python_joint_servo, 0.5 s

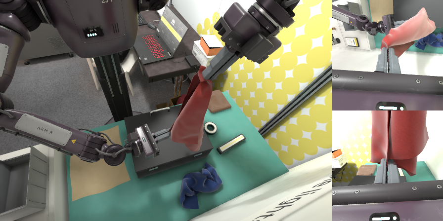R joints 64 30 -102 80 13 40 66, 513 102 319, 0 100 -1, 100 0 0, 2. L joints 144 20 -143 69 -59 82 -54, 551 149 614, -15 -46 -88, 27 84 -48, 2. Torso joints 883. Base. Camera 743 -65 848, -50 30 -82, 44 90 6
right.servo_j([1.119, 0.532, -1.778, 1.392, 0.221, 0.703, 1.154])
right.gripper.move(0.002)
left.servo_j([2.512, 0.346, -2.502, 1.203, -1.030, 1.440, -0.949])
left.gripper.move(0.002)
torso.move(0.883)
base.move(0.000, 0.000, 0.000)

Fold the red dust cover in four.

right.servo_j([1.259, 0.614, -1.833, 1.517, 0.087, 0.600, 1.162])
right.gripper.move(0.000)
left.servo_j([2.498, 0.483, -2.328, 1.269, -1.229, 1.181, -0.766])
left.gripper.move(0.001)
